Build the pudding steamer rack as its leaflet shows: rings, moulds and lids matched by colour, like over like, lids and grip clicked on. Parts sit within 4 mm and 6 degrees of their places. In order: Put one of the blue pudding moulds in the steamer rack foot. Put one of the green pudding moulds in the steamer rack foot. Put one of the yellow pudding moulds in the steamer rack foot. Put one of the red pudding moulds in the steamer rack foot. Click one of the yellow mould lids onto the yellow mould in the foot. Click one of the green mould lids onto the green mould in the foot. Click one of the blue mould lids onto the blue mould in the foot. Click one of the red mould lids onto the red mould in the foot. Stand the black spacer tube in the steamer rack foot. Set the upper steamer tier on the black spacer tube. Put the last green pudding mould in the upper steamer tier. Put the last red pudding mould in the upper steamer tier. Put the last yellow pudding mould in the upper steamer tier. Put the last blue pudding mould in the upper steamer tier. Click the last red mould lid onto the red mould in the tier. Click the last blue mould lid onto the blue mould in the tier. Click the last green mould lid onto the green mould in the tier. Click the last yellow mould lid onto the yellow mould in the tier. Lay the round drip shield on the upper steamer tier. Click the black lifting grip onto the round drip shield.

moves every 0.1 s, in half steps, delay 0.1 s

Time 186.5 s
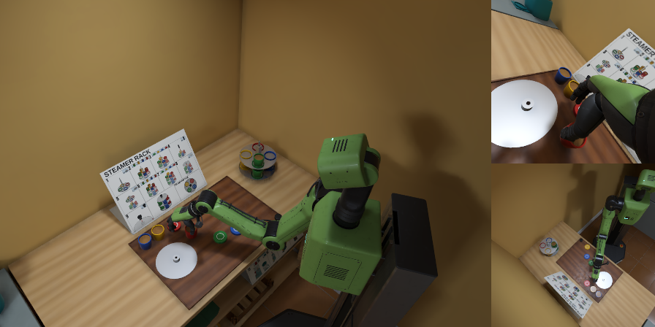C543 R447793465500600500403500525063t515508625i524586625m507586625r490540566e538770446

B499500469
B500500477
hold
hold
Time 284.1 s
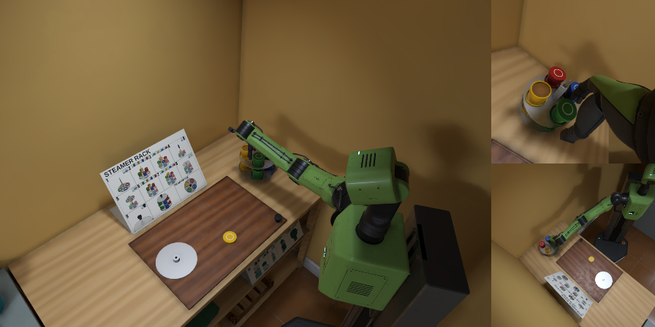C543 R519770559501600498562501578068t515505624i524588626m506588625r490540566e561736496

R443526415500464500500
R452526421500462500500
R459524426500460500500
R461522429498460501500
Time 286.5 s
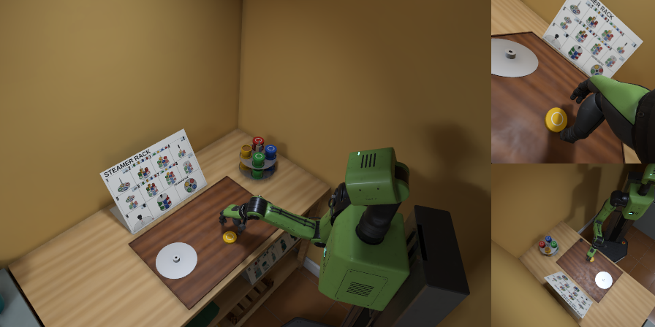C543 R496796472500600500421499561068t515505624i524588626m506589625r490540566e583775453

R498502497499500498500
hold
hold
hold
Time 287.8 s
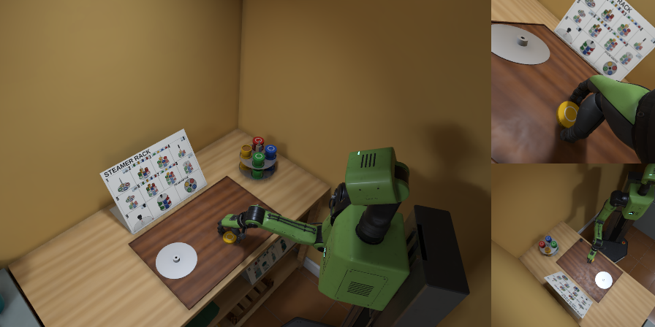C543 R494809470501600500417501555068t515505624i524588626m506589625r490540566e586777448

R500500500500500500500
Rt500505500i500497500m500496500
Rt500512500i500490500m500488500
Rt500512500i500490500m500488500
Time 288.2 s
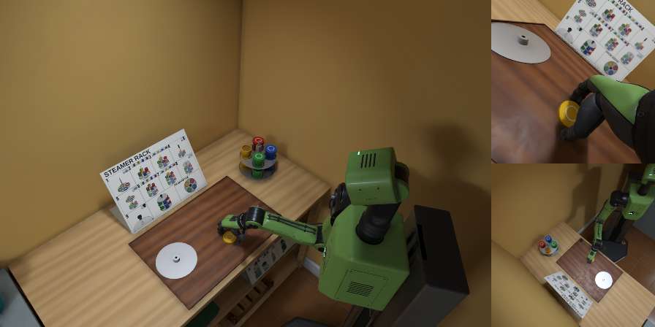C543 R494810470500600500416500555064t515508624i524587626m506587625r490540566e586777448

Rt500511500i500489500m500488500
Rt500502500i500500499m500499500
Rt501510499i499498499m500497498r500500498
Rt501517498i499496499m500494498r500500497
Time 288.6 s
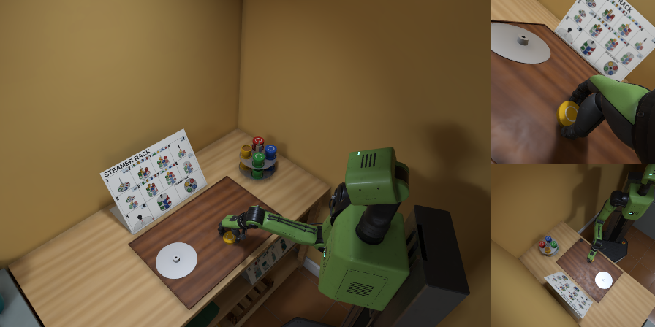C543 R494810470500600500416500555054t515511625i524580625m506580626r490540566e586777448

Rt501518498i499493500m500492498
Rt501518497i499491499m500490498r500500497
Ri499490499m500489498r500500497
hold
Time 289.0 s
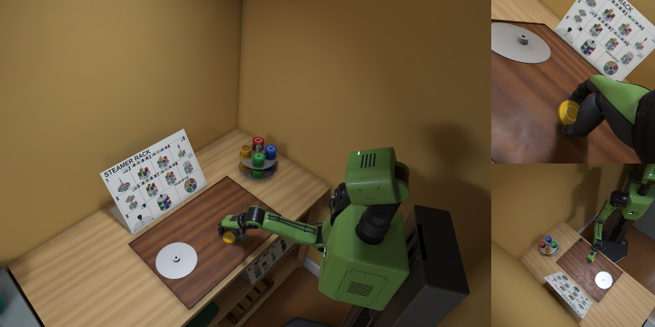C543 R494810470500600500416500555052t515514624i524581625m506581625r490541562e586777448

Ri499491499r500500497
hold
R500496500
R500480500500502500500m500490498r500501498
R498464504500506500500
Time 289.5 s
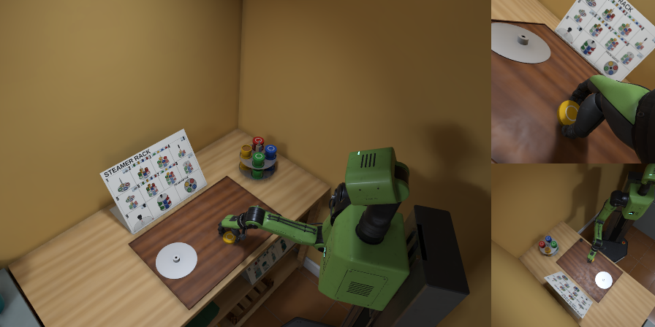C543 R494810470500600500416500555052t515513624i524580625m506580625r490541559e586777448

R492454526500514500500
R483452552500524500500r500501499
R480456574500532500500
R480462589500536500500
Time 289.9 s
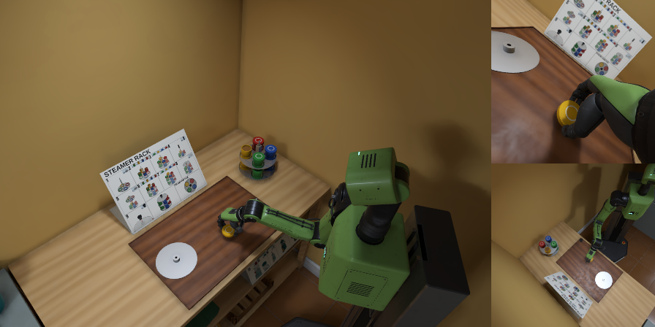C543 R492801475500600500422500563052t515513624i524580625m506580625r490542557e582775453

R484466593500538500500
R488466593500538500500
R494466594502538499500
R497468594502538499500
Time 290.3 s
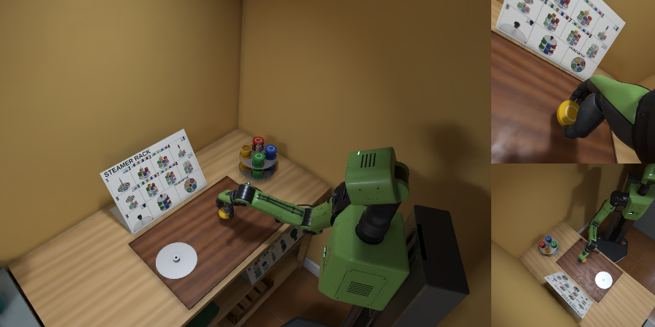C543 R488794494500600499442501582052t515513624i524580625m506580625r490542556e573769465

R501468596501538502500
R505468595501538502500
R510468599502538499500
R516468600502538499500
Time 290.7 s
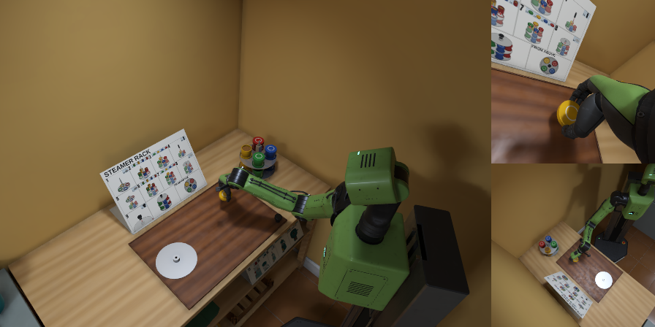C543 R487788514500600500467500594052t515513624i524580625m506580625r490542556e566761475

R520466602502538499500
R525464606501536502500t500518497r499501499
R529464608503534500500
R533466607500530500500
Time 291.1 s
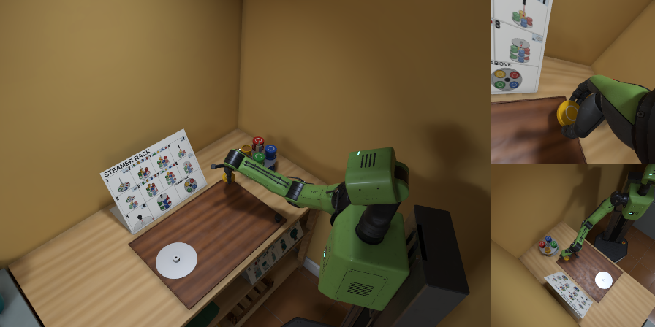C543 R491781535500600500494500600052t515513624i524580625m506580625r490543556e559751483

R539466605502526499500
R542466603502520499500
R547468602503514500500
R550468600503510500500
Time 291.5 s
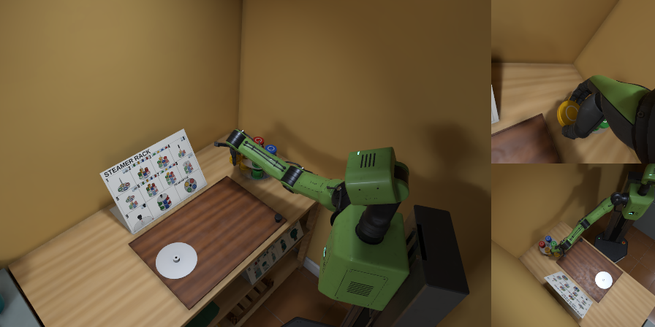C543 R498774557500600499513501599052t514513624i524580625m506580625r489543555e555739491

R553474593
R550484582502498499500
R533508553
R514528522503496500500
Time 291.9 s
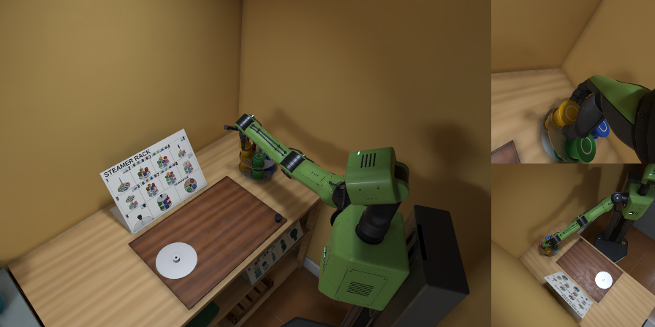C543 R508769577500600499518501598052t514513624i524580625m506580625r489543555e553727497

R501526504
R497512500500498500500
hold
hold
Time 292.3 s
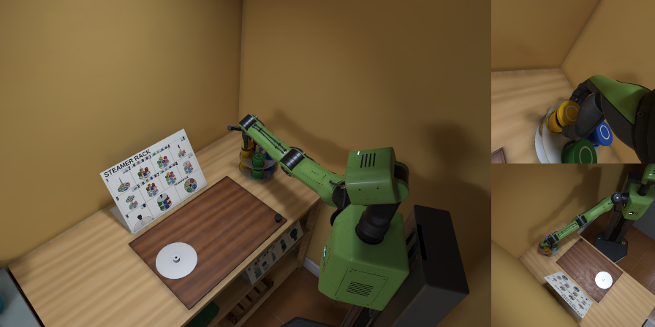C543 R510773580500600500516500599052t514513624i524580625m506580625r489543555e553726498

hold
hold
hold
R500512500502498499500t502530494i499486498m500485496r500500501
R499524498t504545486i498478496m500477493
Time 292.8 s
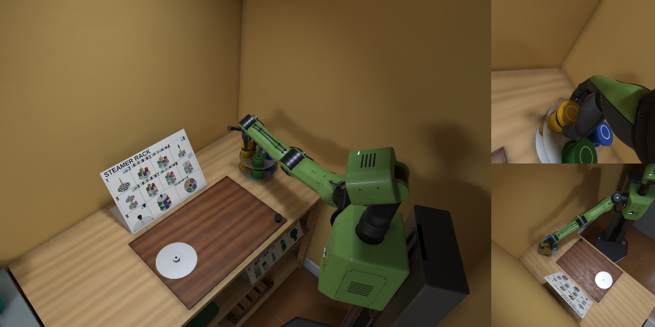C543 R510773580500600500515500599052t514513624i524580625m506580625r489543555e553726498

R499530498500496500500t504547484i498477495m500476492
R497526500i497476495m500475492
R500516500t505547483
Ri497476495
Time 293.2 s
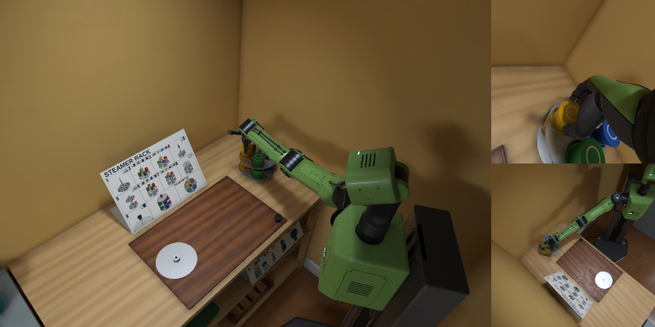C543 R509779580500600500513500599050t514514624i524580625m506580625r489543556e553727497

hold
R500502500
R500504500
R500512500500498500500
R500520500500496500500
R500528500500496500500
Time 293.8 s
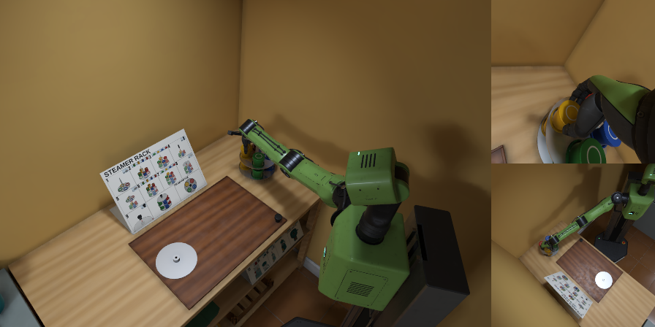C543 R510779580500600500513500599050t514514624i524580625m506580625r489543556e552727497

R500534500499496498500
R500534500
hold
hold
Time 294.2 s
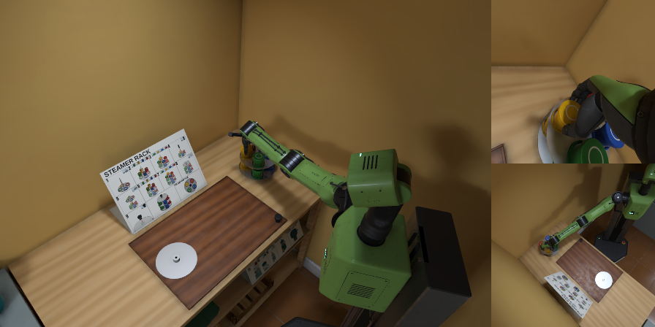C543 R509780580499600501510499599050t514514624i524579625m506580625r489543556e552727497

R500518500
R500504500499504498500
R501488502499506498500
R500470500499506498500
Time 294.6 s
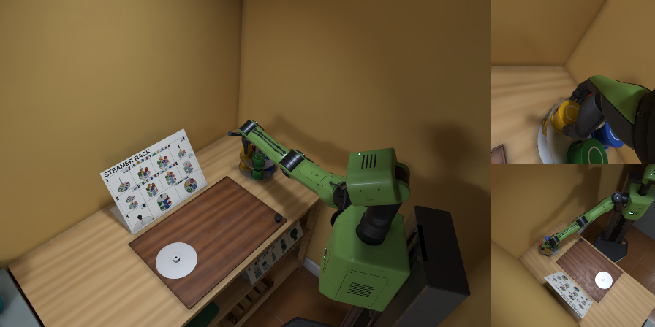C543 R509780580500600501512499599050t514514624i524579625m506580625r489543556e552727497

R500460500500504500500
R500462497
R502476499500502500500
R500490500
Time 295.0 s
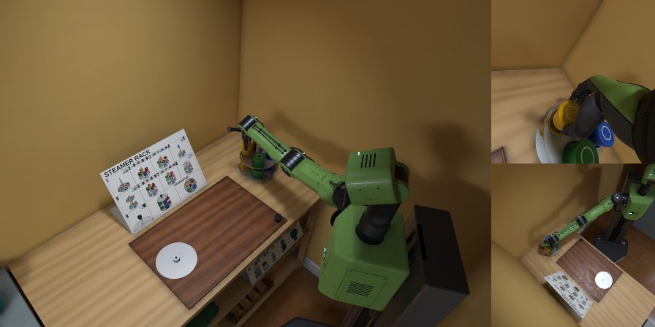C543 R510773580500600500515500599050t514514624i524579625m506580625r489543556e553726497

hold
hold
hold
hold
hold
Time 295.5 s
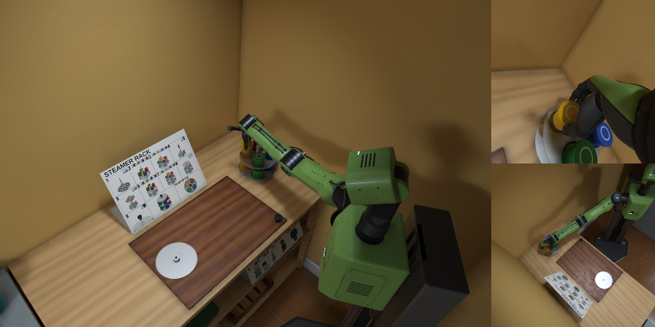C543 R510773580500600500515500599050t514514624i524579625m506580625r489543556e553726498

R500514500
R500528500500498500500
R500534500500496500500
R500528500t504537490i498482497m499481495
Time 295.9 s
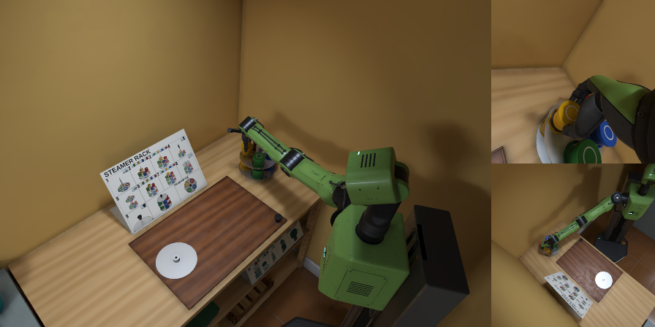C543 R510777580500600500514500599050t514514624i524579625m506580625r489543556e553726497

R500516497t501513499i499494500m500493499
Rt500499500i500501500m500501500
Rt500498500i500502500m501502500
R500502500t500498500i500503500m500503500
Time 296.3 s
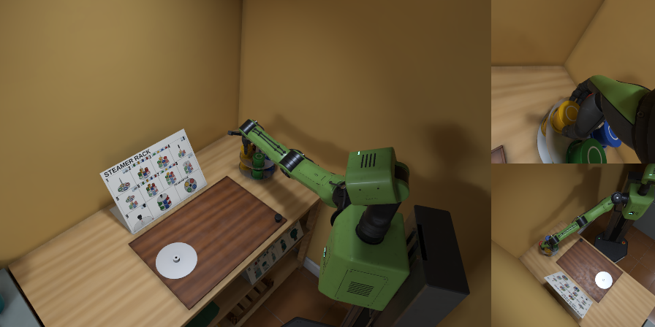C543 R510779580500600500513500599054t514512624i525581625m506581625r489543556e553727497

Rt500497500i500504500m500504500
Rt501490499i499509500m500510500r500498504
Rt501493500i499506500m500507500r500499505
Rt501497500i499502500m500502500r500499505
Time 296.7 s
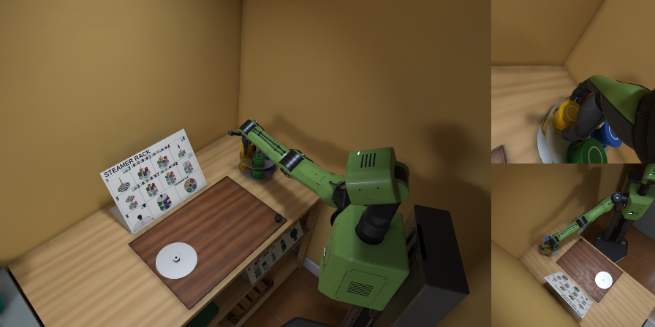C543 R510780580500600500513500599068t514505624i524588626m506589625r489542558e553727497

Rt501502500i500499500m500498500r501499505
Rr501499504
Rr500499503
Rm500499500r500499502
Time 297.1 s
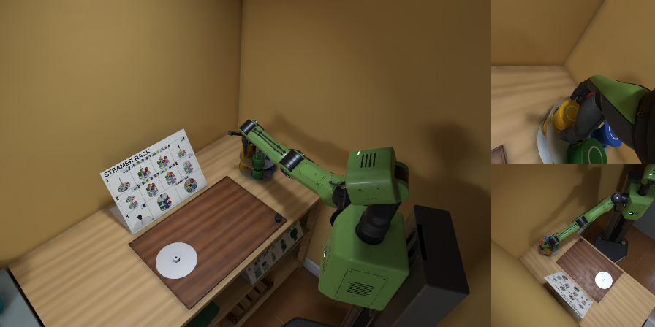C543 R510780580500600500513500599068t515506624i524588625m506588625r490541565e552727497

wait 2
R500482500
R495464496500502500500t500501500i500499500
R478446484500500500500
R457446467500492500500t500502500i500501500
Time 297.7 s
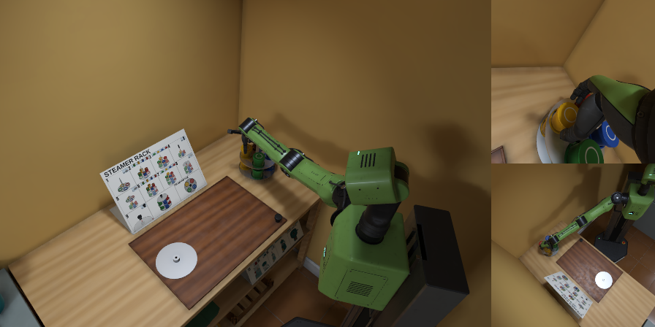C543 R509776580500600500514500599067t515506624i524588625m506588625r490540566e553727497

R434470449500482500500i500499500m500498500
R420500434500476500500i499500500m500499500
R418516428500474500500t500506500i500497500m500498500r500500499
R419520426500472500500t500502500i500497500m500497500r500501500
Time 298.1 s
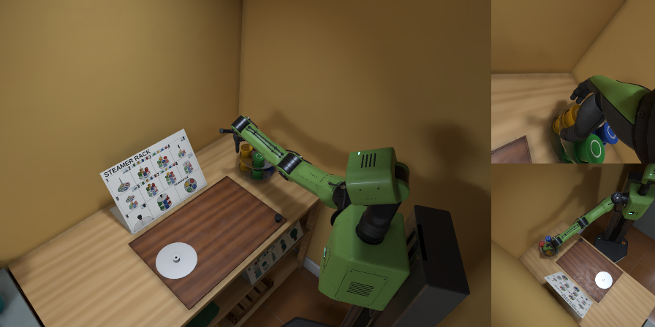C543 R495770568500600500501500600064t515508624i523587625m506587625r490540566e549732493

R422520423500470500500t500505500i500498500
R422520420500468500500t500510500i500496500m500495500r500501498
R423518418499468498500t500502500i500499500m500499500r500499500
R426518415497468500500t499498500i500498500m500499500r500499501
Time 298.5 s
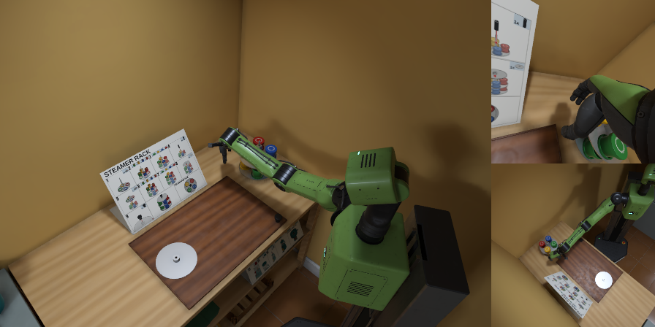C543 R479774552500600501478499598052t516516624i524583625m506582625r490541565e545739485

R431518412500468500500i500499500
R434520409500466500500t500499500i501500500
R437520407500466500500i500498500m500498500
R439520406498466501500i500497500m500497500
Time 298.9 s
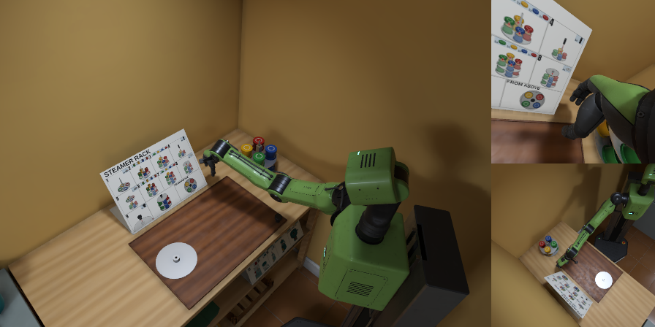C543 R467778536501600500458500591055t515512624i524582626m506582625r490540566e542744479

R442520403498466501500t500506500r500500499
R447520400500466500500t500502500i500497500m500498500r500501500
R452520399500466500500t500506500i500497500m500497500r500500499
R456520399498466501500t500500501i500498500m500498500r500500501
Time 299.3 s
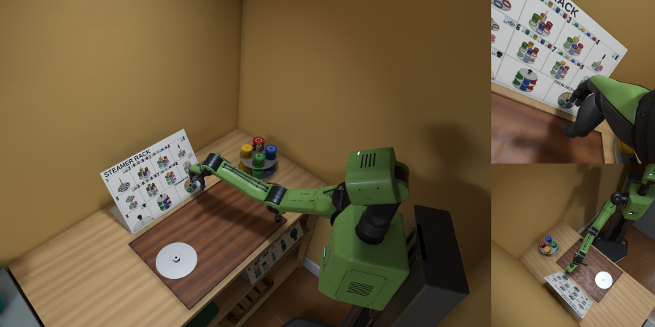C543 R456782516500600500437500578048t515516624i524579626m506580625r490540566e538750470

R459520396498468501500t500504500i500498500m500498500r500500499
R462520394498466501500t500499500i500499500r500500501
R467520393500466500500i500499500m500499500
R473522391500466500500t500499500
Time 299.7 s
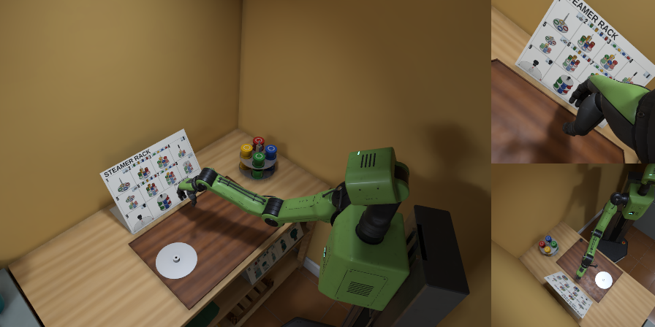C543 R448786494500600500420500560043t515519624i524577626m506577625r490540566e536755459

R476520389500466500500t500505500i500497500m500498500r500500499
R479520389500468500500t500502500m500497500r500500499
R483522389500468500500t500507499i500496499m500496499
R489522389500468500500t500501500i500498500m500498500
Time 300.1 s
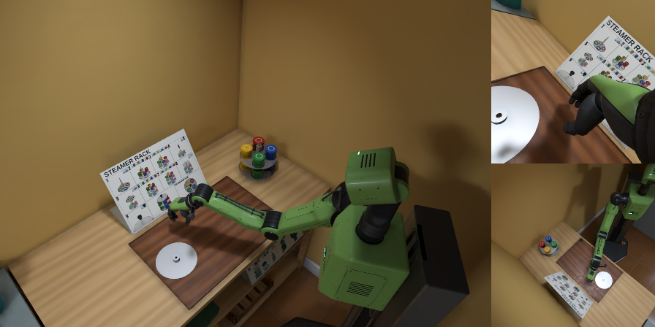C543 R443790472500600500408500539039t515520624i524575626m506575625r490540566e535759447

R494520390500468500500t500503500i500498500m500499500
R496518396500470500500t500499500
R498516420499476498500t500499500
R500510446500484500500
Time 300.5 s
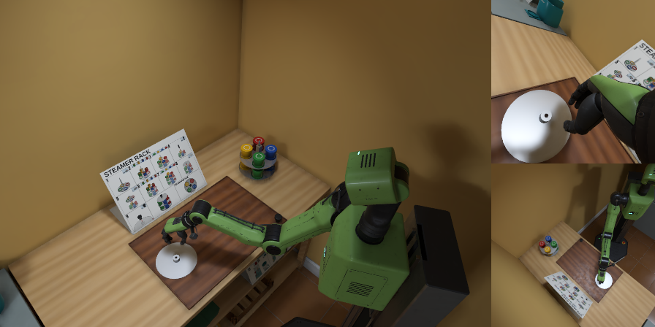C543 R442795450500600500401500516034t515523624i524572625m506573625r490540566e536763434

R500504470500492500500i500501500
hold
hold
hold
